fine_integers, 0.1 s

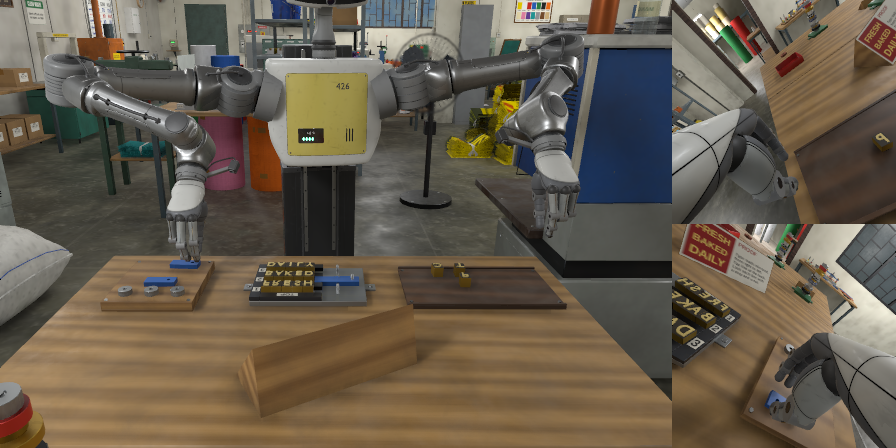R 453 -329 58, 2 0 -100, 98 -20 2, 28, tips 15 28 134, 26 72 135, 7 73 135, -11 44 71. L 603 371 133, 0 -1 -100, -100 9 0, 14, tips 15 -29 134, 16 -73 136, 7 -47 80, -11 -43 71. Base. Camera 1478 -184 478, -93 14 -34, 15 99 0
45318,-32880,5755,24213,19782,215,2789,1492,2847,13426,2609,7216,13541,692,7294,13536,-1093,4376,7139,60318,37076,13282,21178,-23194,102,1406,1507,-2936,13418,1624,-7261,13593,700,-4663,8014,-1054,-4350,7142,0,0,0

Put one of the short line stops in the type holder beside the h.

44695,-34810,5486,24304,19680,205,2766,1520,2826,13430,2608,7222,13540,690,7301,13533,-1092,4376,7150,60371,37122,13234,21185,-23194,79,1402,1493,-2948,13416,1605,-7243,13591,695,-4657,8017,-1053,-4350,7152,0,3,0
